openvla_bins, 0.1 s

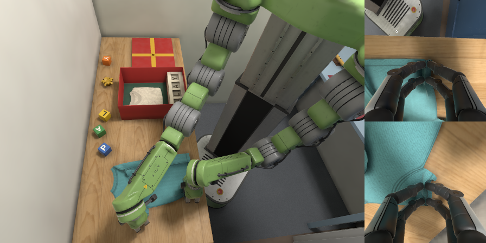R -175 371 791, -10 53 84, 63 69 -36, 0, tips 19 -9 144, 18 7 144, -18 8 144, -18 -8 144. L 30 297 862, -10 54 84, 12 84 -53, 1, tips 18 10 145, 18 -7 144, -18 -8 145, -18 8 145. Base. Camera 894, 10 -53 -84

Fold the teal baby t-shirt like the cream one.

128 128 128 128 128 128 0 128 129 126 128 126 126 128 126 125 128 130 126 128 128 128 128 128 128 0 128 124 124 128 133 121 128 133 122 128 123 122 128 128 128
